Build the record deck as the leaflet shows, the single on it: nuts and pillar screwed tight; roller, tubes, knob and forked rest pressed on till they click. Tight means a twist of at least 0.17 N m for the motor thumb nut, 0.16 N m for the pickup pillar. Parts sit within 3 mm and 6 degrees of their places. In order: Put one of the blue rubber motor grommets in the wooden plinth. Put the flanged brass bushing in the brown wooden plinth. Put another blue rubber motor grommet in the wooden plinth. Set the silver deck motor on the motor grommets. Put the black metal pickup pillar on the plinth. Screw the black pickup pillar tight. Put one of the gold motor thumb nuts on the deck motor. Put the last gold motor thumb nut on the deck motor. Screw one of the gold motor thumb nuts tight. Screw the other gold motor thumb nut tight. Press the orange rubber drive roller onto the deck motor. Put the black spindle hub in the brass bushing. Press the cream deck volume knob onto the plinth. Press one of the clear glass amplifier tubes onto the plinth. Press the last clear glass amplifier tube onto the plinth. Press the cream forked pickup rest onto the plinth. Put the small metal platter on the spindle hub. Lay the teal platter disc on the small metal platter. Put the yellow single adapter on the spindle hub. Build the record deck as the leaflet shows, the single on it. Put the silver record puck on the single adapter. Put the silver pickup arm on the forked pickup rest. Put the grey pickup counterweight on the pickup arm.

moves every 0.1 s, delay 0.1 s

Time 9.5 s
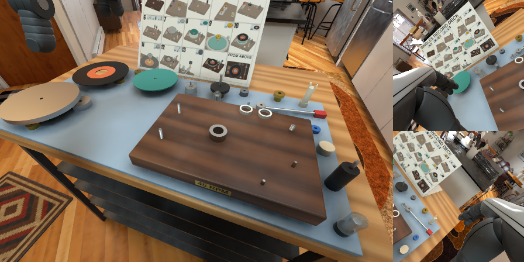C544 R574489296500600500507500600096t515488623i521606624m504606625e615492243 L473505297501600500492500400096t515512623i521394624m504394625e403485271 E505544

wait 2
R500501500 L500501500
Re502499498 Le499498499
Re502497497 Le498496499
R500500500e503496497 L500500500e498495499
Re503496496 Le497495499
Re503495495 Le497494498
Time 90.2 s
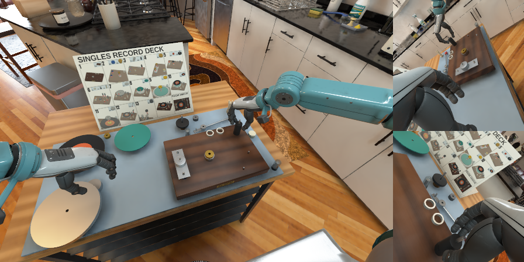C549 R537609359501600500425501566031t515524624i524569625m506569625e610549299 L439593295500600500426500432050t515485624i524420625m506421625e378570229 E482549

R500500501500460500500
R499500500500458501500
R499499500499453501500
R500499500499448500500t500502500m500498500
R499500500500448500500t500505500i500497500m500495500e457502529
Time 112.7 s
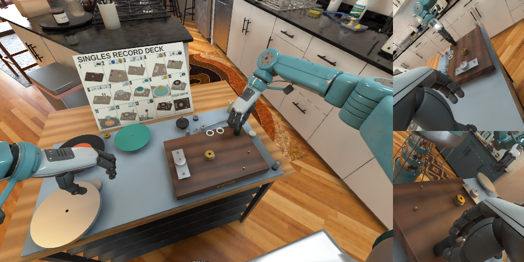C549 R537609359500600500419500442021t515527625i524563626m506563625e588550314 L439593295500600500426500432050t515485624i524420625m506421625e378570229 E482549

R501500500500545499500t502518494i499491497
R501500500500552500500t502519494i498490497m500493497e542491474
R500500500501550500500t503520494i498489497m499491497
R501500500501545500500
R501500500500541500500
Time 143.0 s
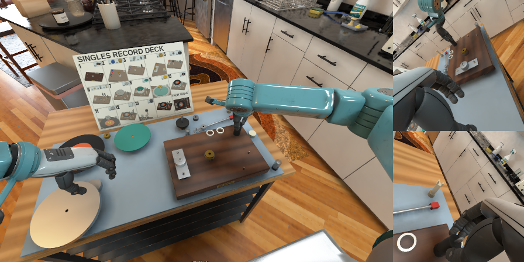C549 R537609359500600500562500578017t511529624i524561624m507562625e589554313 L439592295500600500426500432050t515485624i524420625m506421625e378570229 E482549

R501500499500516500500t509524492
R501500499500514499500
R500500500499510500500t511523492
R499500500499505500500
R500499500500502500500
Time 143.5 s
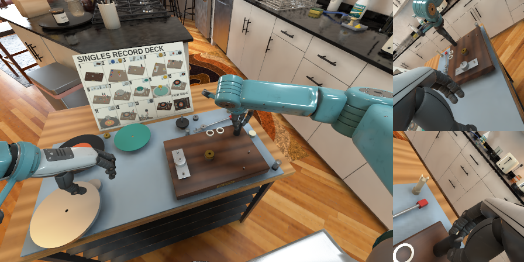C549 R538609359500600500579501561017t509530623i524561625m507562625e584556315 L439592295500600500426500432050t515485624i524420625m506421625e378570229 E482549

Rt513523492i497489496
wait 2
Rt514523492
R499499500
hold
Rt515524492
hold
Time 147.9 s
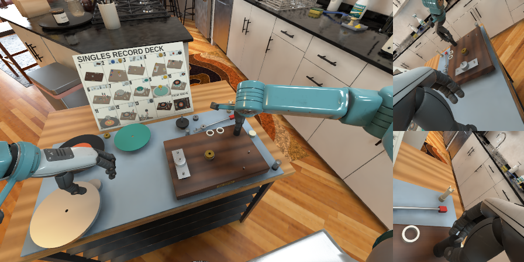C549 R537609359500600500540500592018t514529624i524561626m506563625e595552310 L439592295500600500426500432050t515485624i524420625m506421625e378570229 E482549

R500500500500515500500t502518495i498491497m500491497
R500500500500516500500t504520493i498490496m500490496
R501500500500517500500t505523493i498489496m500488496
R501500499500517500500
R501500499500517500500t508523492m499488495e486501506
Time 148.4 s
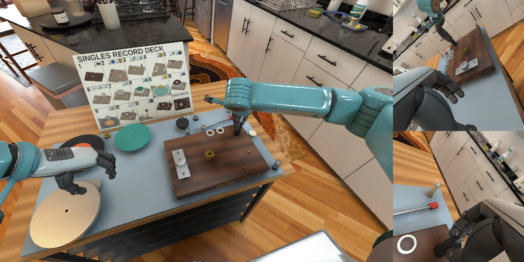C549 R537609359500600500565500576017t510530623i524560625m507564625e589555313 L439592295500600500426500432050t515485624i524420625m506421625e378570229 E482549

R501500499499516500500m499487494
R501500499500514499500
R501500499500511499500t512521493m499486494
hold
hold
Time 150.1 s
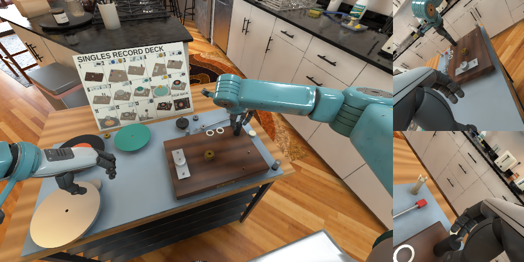C549 R537609359500600500579500561032t514523624i524570625m506570626e584556315 L439592295500600500426500432050t515485624i524420625m506421625e378570229 E482549

R500500500500471501500
R501500500500464501500t501500500
R501500500500465500500
R500500500500478500500
R500500500500492500500
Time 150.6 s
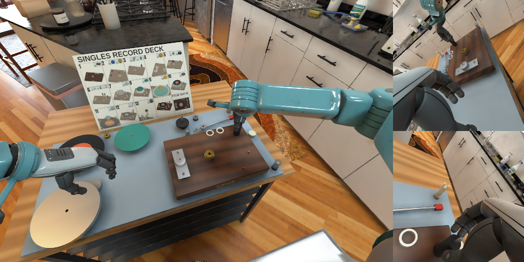C549 R537609359500600500538500592031t515524624i524570625m506570626e596552309 L439592295500600500426500432050t515485624i524420625m506421625e378570229 E482549

hold
Rt500503500i500497500m500496499
Rt500505500i500495500m500494499
Ri500495500m500494500
Rt500504500i500495500m500495500
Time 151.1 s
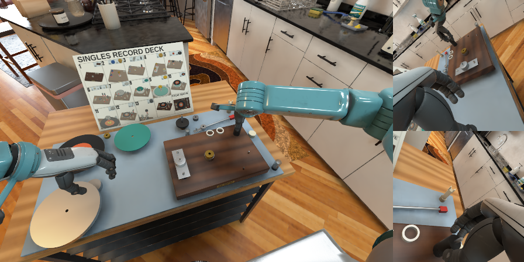C549 R537609359500600500535500594025t515527624i524566625m506566625e597552309 L439592295500600500426500432050t515485624i524420625m506421625e378570229 E482549

Rt500499500i500495500m500495500
Ri500495500m500499500
Rt500505499i499498499m500498499
Rt501516496i499495498m500494497
Rt502520494i499493497m499492496
hold
Ri498492498m499492497
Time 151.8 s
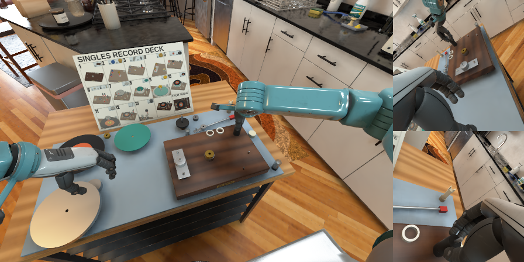C549 R537609359500600500535500594018t515529624i524562625m506562625e597552309 L439592295500600500426500432050t515485624i524420625m506421625e378570229 E482549

Rm500492497
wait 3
R500500500500505500500e496497503
R500500500500510500500
R500500500500514500500t502518495i499491497
R500500500500516500500t503521493i499490496m500490496
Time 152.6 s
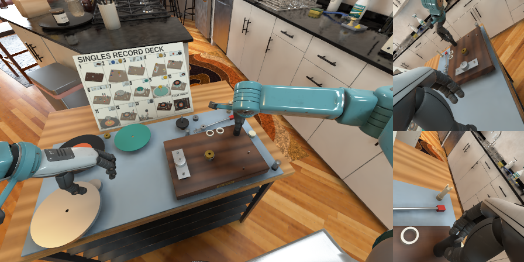C549 R537609359500600500547500588018t513529624i524562625m506563625e594553311 L439593295500600500426500432050t515485624i524420625m506421625e378570229 E482549

R500500500499517500500t505523492i498489496m499489495
R500500500499517500500t506524492m499488495
R500499500500517500500t508524492
R501499499500517500500
R501499499500515500500
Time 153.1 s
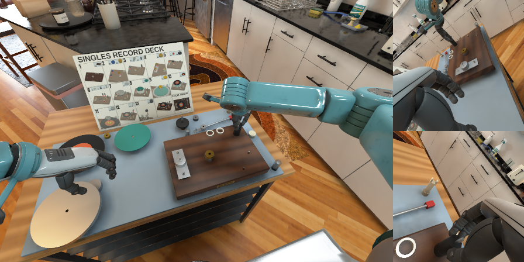C549 R537609359499600500572500570017t510530624i524560625m506563625e587555314 L439593295500600500426500432050t515485624i524420625m506421625e378570229 E482549

R500500499500513499500t511524492
R500500499500508499500
hold
Rt513524491m500487494
hold
hold
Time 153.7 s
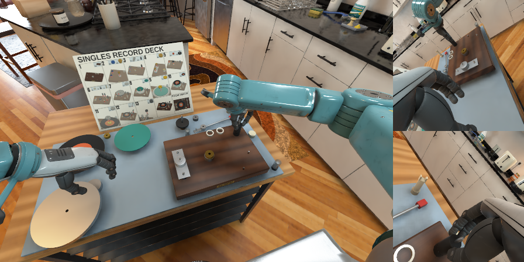C549 R537610359500600500579500561017t510530624i525561625m507563625e584557315 L439593295500600500426500432050t515485624i524420625m506421625e378570229 E482549

Rt513524492i497488496
hold
Rt514524491
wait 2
R500500500500498500500t508512497i498494498m499493497
R500500500500496500500t499500500i500499500m500499500
R499500500500497500500t500499500i500501500m500501500
Rt500499500i500501500m500502500
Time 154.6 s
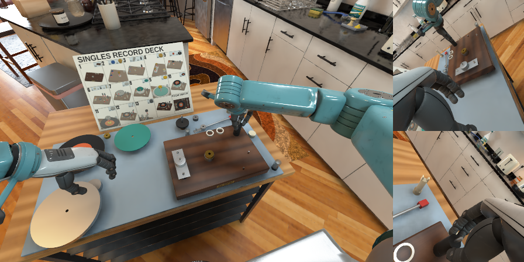C549 R537609359500600500576500565020t510528624i525563626m507564626e585556314 L439593295500600500426500432050t515485624i524420625m506421625e378570229 E482549

Rt501499500i500502500m500502500
Rt501498500i500502500m500502500
Rt502495500i499507499m500505499
Rt503496500m500505499
Rt503497500i499504500m500503500
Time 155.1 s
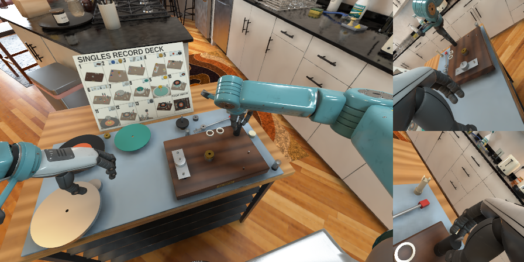C549 R537609359500600500576500565030t512524624i524569625m507570625e585556314 L439593295500600500426500432050t515485624i524420625m506421625e378570229 E482549

Rm499500500
R501502500500495500500t502500500
R502505500500488500500e511495497
R502504500500483500500
R501501500500480501500
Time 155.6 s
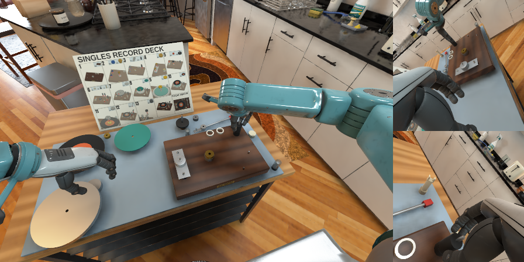C549 R538611359501600500566500575032t515524624i524570625m506570625e588555313 L439593295500600500426500432050t515485624i524420625m506421625e378570229 E482549

R500500500500478501500
R500500500500478500500
R500500500500480500500
R500500500500482500500
R500500500500488500500
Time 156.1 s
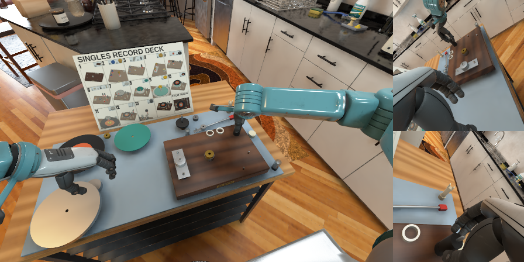C549 R538611359500600500533500594032t515524624i524570625m506570625e597552309 L439592295500600500426500432050t515485624i524420625m506421625e378570229 E482549

R500500500
hold
hold
Rt500504500i500496500m500496500
hold
Ri500495500m500496500
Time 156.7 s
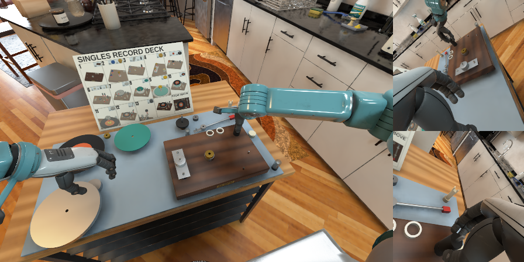C549 R537611359500600500529500596026t515526624i524567625m506567625e598552308 L439592295500600500426500432050t515485624i524420625m506421625e378570229 E482549

Rt500503500i500495500m500496500
Rt500498500i500495500m500496500
Ri500495500m500496500
Ri500501500m500496500
Rt500501500i500498499m501500500
Rt501514497i499492497m500495497
Rt502520495i498489497m500492496
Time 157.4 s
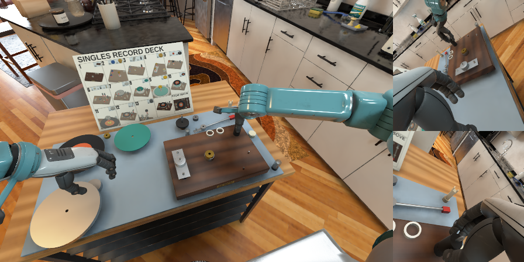C549 R538611359500600500529500596022t515526624i524563625m507562625e598552308 L439592295500600500426500432050t515485624i524420625m506421625e378570229 E482549

hold
Rt502520493i498489496m499491496
Rt502523492i498487495m499489495
Ri498486495
Rt502523492
Rt503524491m500489495
Rt503525491i497486495m500488495
R500500500500503500500i497485495
R500500500500509500500t503526490
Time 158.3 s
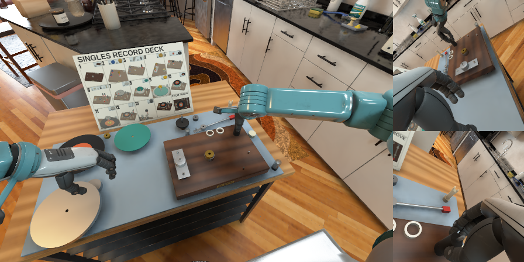C549 R537611359500600500531500595018t515529624i524562625m507561625e598552308 L439592295500600500426500432050t515485624i524420625m506421625e378570229 E482549

R500500500500512500500t503527489i497484494m499487494
R500500500500513500500t504528489
R500500500500509500500t506531487i497483493m499485493
Re497497503
hold
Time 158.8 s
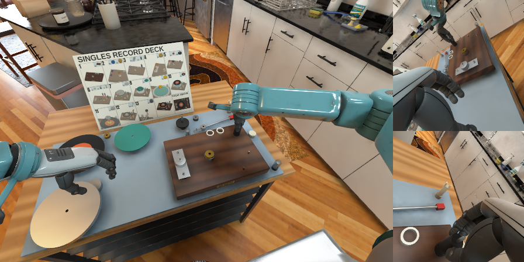C549 R537611359500600500546500589017t512529623i524561625m507562625e594553311 L439592295500600500426500432050t515485624i524420625m506421625e378570229 E482549

hold
hold
Rt509531486
hold
R501500500499501500500
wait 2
R501500499500505500500
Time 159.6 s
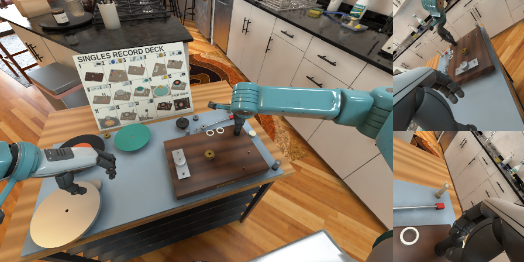C549 R538611359500600500546500589017t512529623i524561625m507562625e594553311 L439592295500600500426500432050t515485624i524420625m506421625e378570229 E482549

R501500499500511500500
R501499500500514500500t510531487i497483493m498484492
R501499500500513500500
R501499499500508500500
Rt512531487
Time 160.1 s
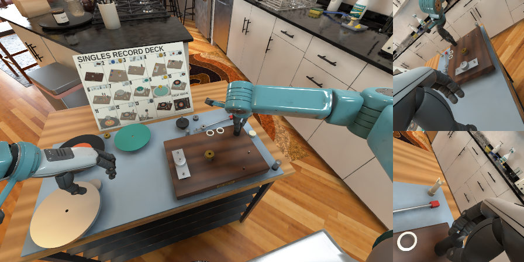C549 R538611359500600500561500579016t511530623i526560625m506561624e590554312 L439592295500600500426500432050t515485624i524420625m506421625e378570229 E482549

hold
hold
R501499500500507500500t513531487i494483493m500485493
R501499500500512500500
R500499500500514500500t514531487
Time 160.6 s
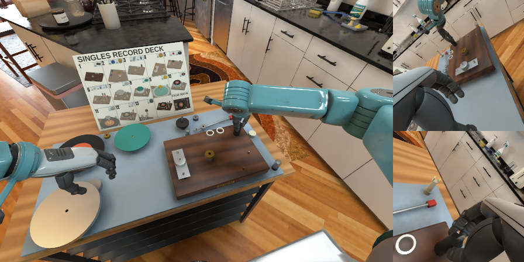C549 R538611359500600500568500573016t511530623i524561625m506560624e588555313 L439592295500600500426500432050t515485624i524420625m506421625e378570229 E482549

R500499500500513500500
R499499500500508500500t515532486m499487493
hold
hold
R499499500499498500500
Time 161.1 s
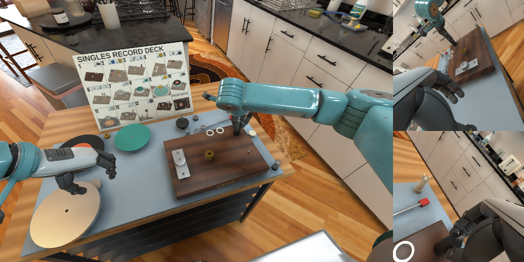C549 R538611359500600500576500565016t511530623i523561625m506560624e586556314 L439592295500600500426500432050t515485624i524420625m506421625e378570229 E482549

R499499500499496500500t513524492i498485495m499490496
R499499500500497500500t504509498i500495498m500496498
Rt499500500i500500499m500501500
Rt499499500i499501500
Rt500498500i499501500m500502500
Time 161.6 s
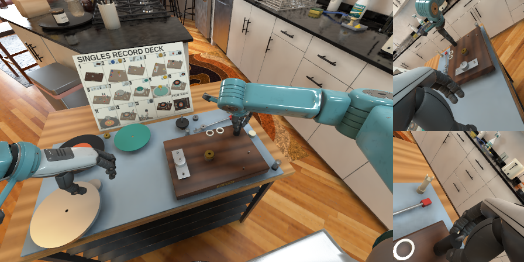C549 R538611359500600500573500569020t510528623i523564625m506562625e586556314 L439592295500600500426500432050t515485624i524420625m506421625e378570229 E482549

R500500500t501498500i499502500m500502500
Rt502495500i500505500m500506500
Rt503496500i501506500m500507500
Rt503498501i501504500
Rt503500501
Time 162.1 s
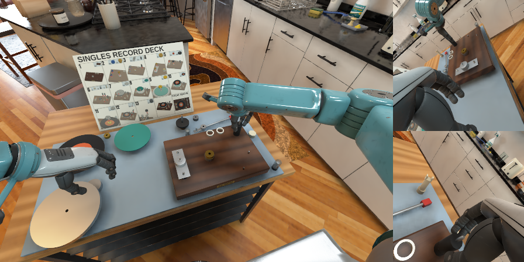C549 R538611359500600500573500568032t513523624i523570625m506569625e586556314 L439592295500600500426500432050t515485624i524420625m506421625e378570229 E482549

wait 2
Lt500501500i499499500m500501500
Rm500500501 Lt500507501i498492501m499510497
Lt500516501i495483501m499528479
Lt500522500i494478499m500533460
Lt501519498i494483497m500520461
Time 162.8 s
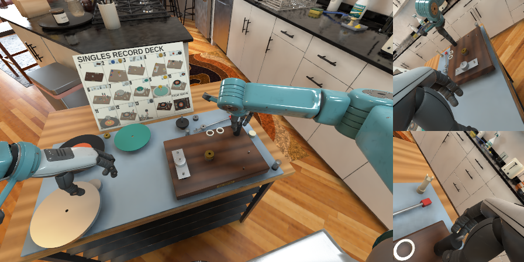C549 R538611359500600500573500568032t515523624i523570625m506570626e586556314 L439592295500600500426500432057t515497625i521407627m505443611e378570229 E482549

Lm501508476
Lt500505499i498497499m501501489
Lm501501494
Lm500500496
R500494500t500497500i501504500m500503500 L498501505500497500500t500495501i500505501
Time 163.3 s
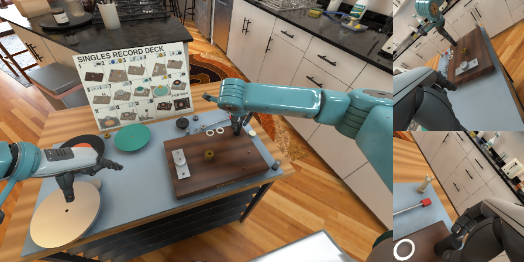C549 R538611359500600500573500568032t515523624i523570625m506570626e586556314 L439592295500600500426500432072t515512623i516394624m506456576e378570229 E482549

R500485500 L493502513500492500500t500489502i499511502
R501481500500497500500 L489504522500487500500t500486501i499512501
R503483500500494500500 L487505527500483500500t500489500i500513495
R505488500500489500500e514488496 L486506529501481500500i500511490
R507493499499485500500 L486506530501481500500t500498498i501511483
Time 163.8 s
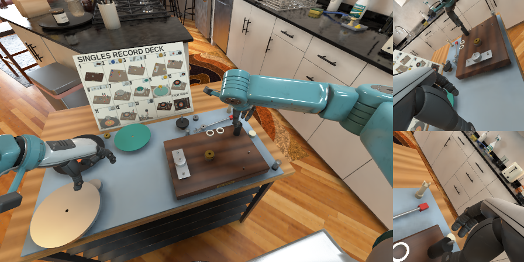C549 R538603359500600500568500573038t515521624i524574625m506573626e590552313 L434594305500600499442500418047t515497627i515413623m506456574e380571233 E482549

R508495498499482500500 L486507530500481500500t500500497i501510487
R509496498500482500500 L486507530500481501500t500495493i501510493
R509496499500482501500 L486508530501481501500t500489485i500504498
R508497499500482501500 L485508529501481501500t500489484i500504500
R508497499500481500500 L485509529501481500500t501491489i500502500
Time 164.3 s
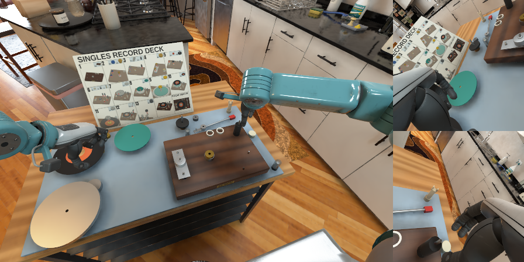C549 R543601358500600500541500591038t515521624i524574625m506573626e602548307 L427599321500600500474500403031t516487614i516427607m506456574e385574241 E482549

R509496499500481500500 L485510530501481500500t500499500
R509496498500482500500 L486510530501481501500t500493499i501509497m500500498
R509497498500482500500 L486511530500481501500t500498498i500500499m501500500
R508497499500482501500 L486512530500481500500t501500497i500498500m500500501
R508497499500482501500 L486513530501481501500t501499499i499496502m500500501
